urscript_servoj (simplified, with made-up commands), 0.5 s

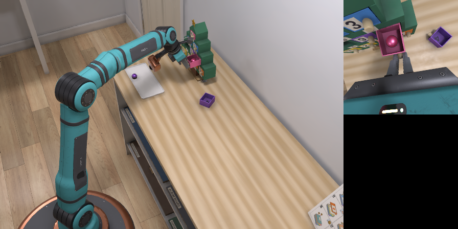R joints -13 13 89 -18 56 -139, 863 131 135, 43 -16 -89, -35 -94 0, 12. Base. Camera -168 -968 1322, 45 54 -71, 75 -67 -3
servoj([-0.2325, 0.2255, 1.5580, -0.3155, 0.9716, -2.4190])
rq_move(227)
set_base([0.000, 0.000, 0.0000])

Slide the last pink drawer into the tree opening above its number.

servoj([-0.2117, 0.2327, 1.5527, -0.3492, 0.8760, -2.4630])
rq_move(255)
set_base([0.000, 0.000, -0.0001])
